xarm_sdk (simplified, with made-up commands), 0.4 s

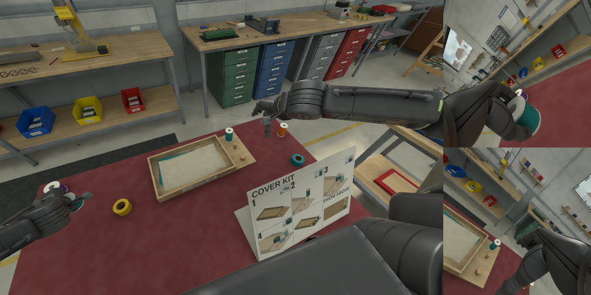R 473 -267 318, 14 -1 -99, 99 0 14, 81, tips 13 -11 103, 18 86 105, 3 90 106, -10 90 102, -23 88 86. L 491 403 132, 22 15 -96, -79 -55 -27, 47, tips 12 -9 105, 17 -68 105, 3 -68 105, -11 -63 102, -23 -64 92. Base. Head -18 50. Camera 126 -19 680, 61 -20 -77, -31 -95 0
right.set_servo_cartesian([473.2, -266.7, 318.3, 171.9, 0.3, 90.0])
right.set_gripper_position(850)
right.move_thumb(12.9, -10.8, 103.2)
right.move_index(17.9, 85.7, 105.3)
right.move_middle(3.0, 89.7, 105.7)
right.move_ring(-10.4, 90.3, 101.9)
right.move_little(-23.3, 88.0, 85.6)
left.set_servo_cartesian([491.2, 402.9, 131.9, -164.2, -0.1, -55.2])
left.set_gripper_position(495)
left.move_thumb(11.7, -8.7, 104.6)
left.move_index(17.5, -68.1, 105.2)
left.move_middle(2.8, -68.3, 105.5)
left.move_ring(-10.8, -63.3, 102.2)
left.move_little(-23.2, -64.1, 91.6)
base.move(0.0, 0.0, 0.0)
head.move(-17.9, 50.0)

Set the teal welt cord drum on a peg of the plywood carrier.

right.set_servo_cartesian([472.4, -267.4, 318.5, 171.9, 0.2, 90.1])
right.move_thumb(13.2, -10.4, 103.2)
right.move_index(18.0, 88.8, 104.1)
right.move_middle(3.1, 89.9, 105.7)
right.move_ring(-10.4, 89.9, 101.8)
right.move_little(-23.2, 88.0, 85.7)
left.set_servo_cartesian([490.5, 402.2, 132.7, -164.1, 0.0, -55.2])
left.set_gripper_position(340)
left.move_thumb(13.7, -20.7, 103.6)
left.move_index(17.3, -61.7, 104.5)
left.move_middle(3.0, -64.3, 105.0)
left.move_ring(-10.7, -62.9, 102.2)
left.move_little(-23.3, -64.7, 91.6)
base.move(18.5, -76.6, -12.0)
head.move(-17.8, 50.0)
